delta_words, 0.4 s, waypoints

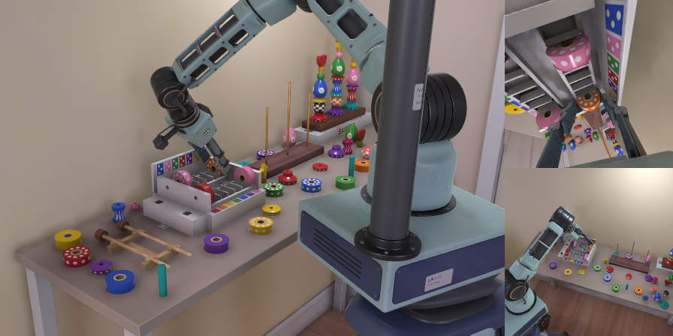R -91 500 1342, 28 78 57, -76 -18 63, 58. Base. Camera 591, 0 36 93, 100 -1 0

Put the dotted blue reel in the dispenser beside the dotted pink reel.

R right 40 up 32 near 1 tipaway 1 ccw 6 tipright 1 B500500500
